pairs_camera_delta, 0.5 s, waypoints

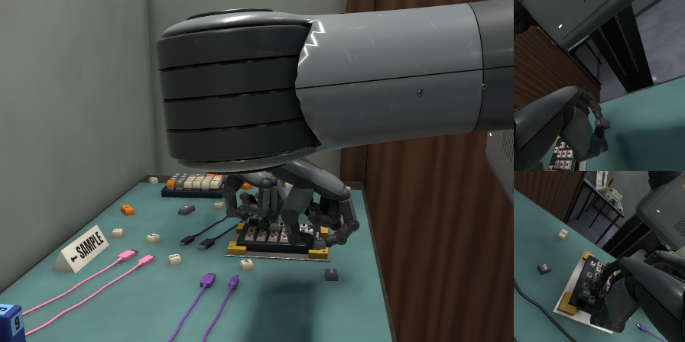R -4 86 885, 0 97 24, 95 7 -29, 9, tips 17 29 107, 25 64 109, 6 44 74, -13 41 66. L 87 104 735, 0 97 25, -96 6 -26, 4, tips 17 -31 107, 25 -59 109, 6 -44 66, -13 -41 59. Camera 348, 0 -97 -26

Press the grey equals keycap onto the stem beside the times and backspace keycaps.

R: position x=+0 y=-7 z=-2 rotation rx=+0.0 ry=+0.5 rz=+0.0 grip=-1 thumb thumb_x=+0 thumb_y=+0 thumb_z=+0 index index_x=+0 index_y=+0 index_z=+0 middle middle_x=+0 middle_y=+0 middle_z=+1 ring ring_x=+0 ring_y=+0 ring_z=+1 | L: position x=-21 y=-9 z=+33 rotation rx=+0.6 ry=-37.2 rz=-9.5 grip=-4 thumb thumb_x=+1 thumb_y=-3 thumb_z=+0 index index_x=+0 index_y=+4 index_z=-1 middle middle_x=+0 middle_y=+0 middle_z=+0 ring ring_x=+0 ring_y=+0 ring_z=+0
